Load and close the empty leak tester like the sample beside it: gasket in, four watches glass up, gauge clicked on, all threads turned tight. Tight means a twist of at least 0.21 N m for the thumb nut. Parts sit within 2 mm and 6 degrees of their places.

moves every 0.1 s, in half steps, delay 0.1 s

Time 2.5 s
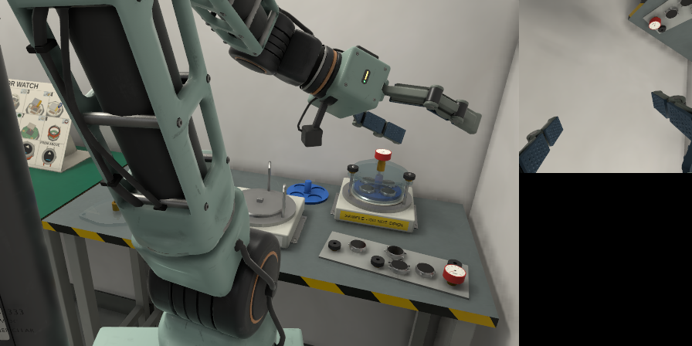C525 R562547387590543508473542586138e474487303

hold
Re510500496
Re526498493
Re537498490
Re541498492
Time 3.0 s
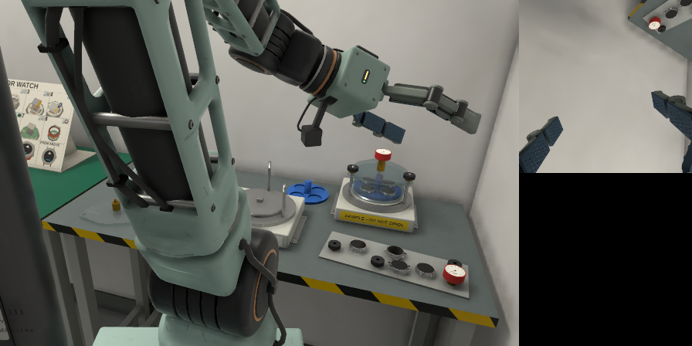C525 R562547387590543508472542586138e479487302

R500498500e541500492
Re541500492
Re543502493
Re541502495
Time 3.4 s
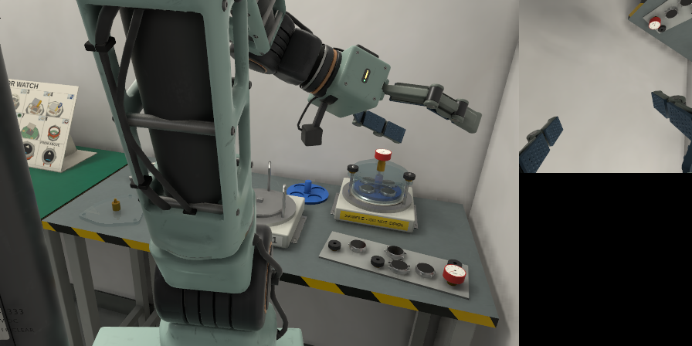C525 R562547387590543508472542586138e488487300

Re536502497
hold
hold
R499500499499500499500
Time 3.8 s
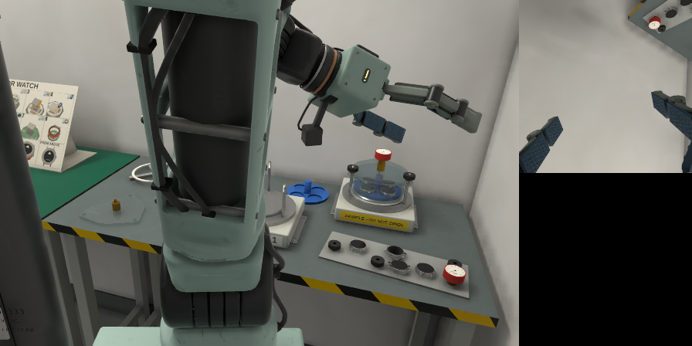C525 R563547387590543508472542586138e493487300

B502502498
R500500500 B508506494
B516512487
B524518481
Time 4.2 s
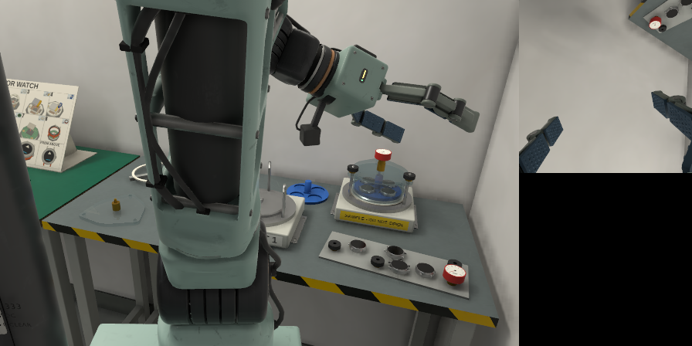C525 R561547388590543506474542587138e490487303

B532523476
B537527471
B542531467
B545533465
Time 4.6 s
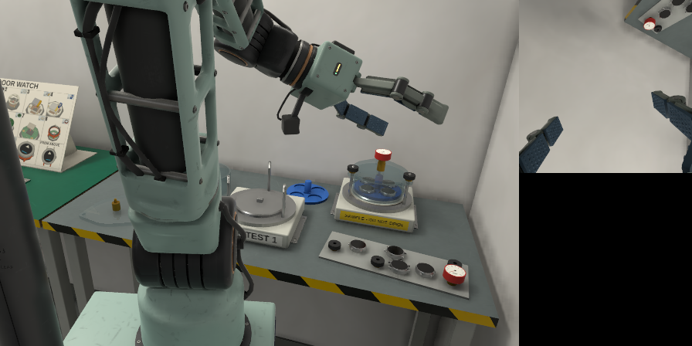C525 R554547399590543497483542589138e476487318

B547534464
B547534463
B545532465
B542530467
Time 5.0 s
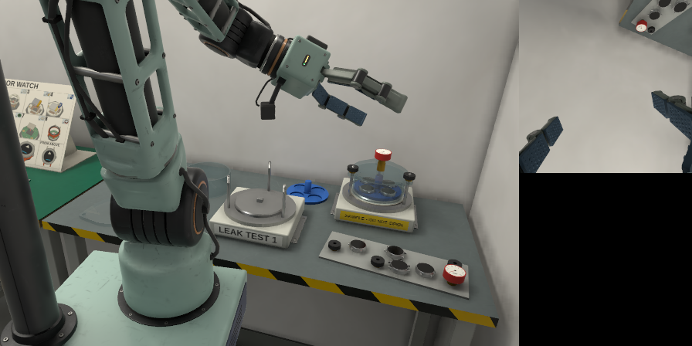C525 R547547411590543489491543590138e461487340

B538528470
B532524474
B526519480
B518513486
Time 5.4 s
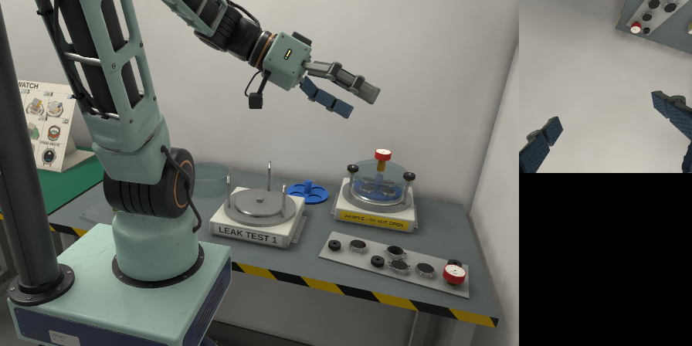C525 R543547420589542481499543590138e452487357

B509507492
hold
hold
hold
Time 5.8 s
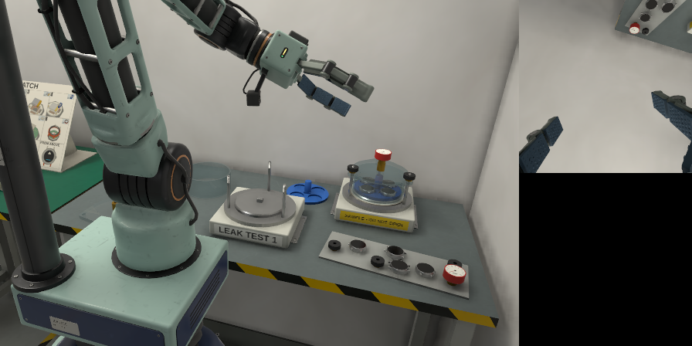C525 R543547421588543480500543591138e450487360

hold
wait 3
R500502503
R500502511501502504500
R499504520501504507500
